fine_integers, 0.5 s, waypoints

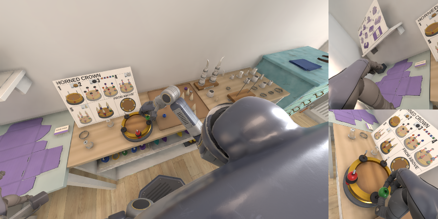R 431 -183 102, -5 10 -99, 88 47 0, 11, tips 18 29 106, 18 64 108, 7 45 63, -10 43 56, -22 42 51. L 400 329 202, 54 17 -83, -79 -24 -56, 96, tips 15 12 123, 21 -106 124, 4 -106 125, -13 -107 122, -28 -104 102. Base. Head -37 52. Camera 93 -46 634, 50 -37 -78, -60 -80 0
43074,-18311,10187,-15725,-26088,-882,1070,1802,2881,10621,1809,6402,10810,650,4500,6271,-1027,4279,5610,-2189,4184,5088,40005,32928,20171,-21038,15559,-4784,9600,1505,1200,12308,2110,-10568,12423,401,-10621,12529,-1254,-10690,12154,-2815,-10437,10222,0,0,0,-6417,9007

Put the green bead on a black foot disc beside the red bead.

43080,-18310,9079,-15718,-26088,-868,0,1805,3254,10432,1923,5617,10497,649,4503,6333,-1042,4306,5604,-2146,4184,5076,40007,32937,20168,-21039,15561,-4782,9600,1505,1200,12308,2110,-10567,12423,401,-10621,12530,-1254,-10690,12154,-2815,-10437,10222,-30,-8,-1,-6412,9006
